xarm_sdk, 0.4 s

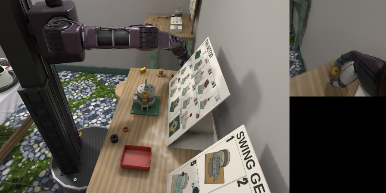R 655 0 30, 0 0 -100, 98 18 0, 38, tips 13 14 104, 20 64 105, 5 65 105, -8 34 55, -18 33 50. Base. Camera 225 -845 578, 17 76 -63, 98 -21 0
arm.set_servo_cartesian([655.0, 0.0, 30.1, 179.9, 0.1, 100.2])
arm.set_gripper_position(401)
arm.move_thumb(12.6, 13.8, 104.4)
arm.move_index(19.8, 64.3, 105.3)
arm.move_middle(5.3, 64.5, 105.0)
arm.move_ring(-8.3, 33.6, 55.2)
arm.move_little(-18.1, 33.1, 49.8)
base.move(0.0, 0.0, 0.0)

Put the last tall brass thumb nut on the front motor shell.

arm.set_servo_cartesian([655.6, -0.2, 28.8, 179.8, 0.1, 100.2])
arm.set_gripper_position(232)
arm.move_thumb(12.6, 23.8, 104.4)
arm.move_index(19.8, 59.3, 105.3)
arm.move_middle(5.3, 54.5, 105.0)
arm.move_little(-17.7, 33.1, 49.7)
base.move(0.2, 0.0, 0.0)
